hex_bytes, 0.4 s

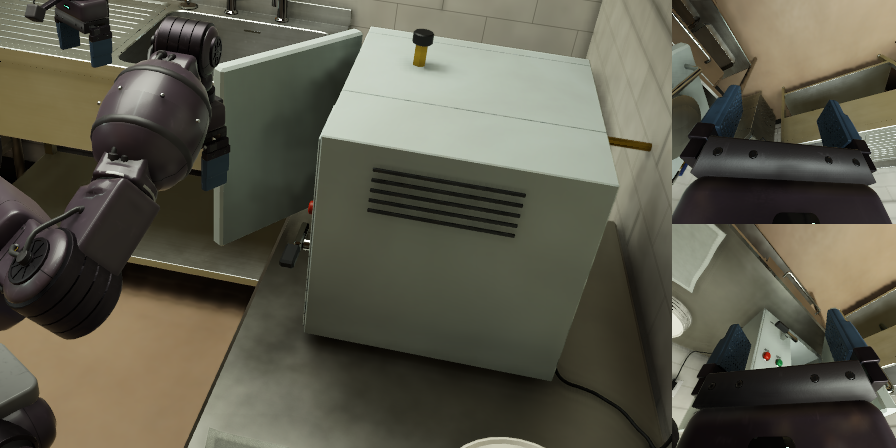R -157 552 940, 0 100 0, -74 0 68, 94. L -416 568 1353, 0 100 0, -74 0 68, 94. Camera 1808, 5 56 83, 100 -9 0

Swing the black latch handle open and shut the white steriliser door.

686814AC5961624882AB5800800800800800800000
